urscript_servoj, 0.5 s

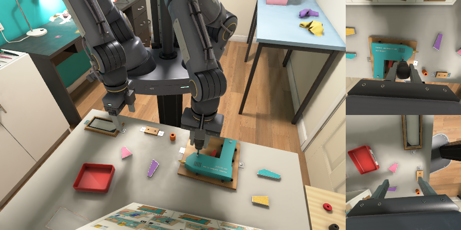R joints -10 28 0 122 -33 38 -32, 371 -160 149, 0 0 -100, -94 35 0, 80. L joints -54 67 -59 97 45 52 142, 470 76 118, -2 -2 -100, -35 -94 2, 31. Torso joints 557. Base. Camera 850 -16 616, -72 2 -70, 6 100 -2
servoj([-0.1805, 0.4870, -0.0077, 2.1341, -0.5692, 0.6626, -0.5584]) # right
rq_move(69) # right
servoj([-0.9462, 1.1628, -1.0287, 1.6980, 0.7914, 0.9030, 2.4796]) # left
rq_move(183) # left
set_torso([0.557])
set_base([0.000, 0.000, 0.0000])

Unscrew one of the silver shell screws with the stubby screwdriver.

servoj([-0.1814, 0.4857, -0.0082, 2.1356, -0.5705, 0.6612, -0.5571]) # right
servoj([-0.8486, 1.0313, -0.8133, 1.6869, 0.4681, 0.8101, 1.5260]) # left
rq_move(255) # left
set_base([0.000, 0.000, -0.0001])
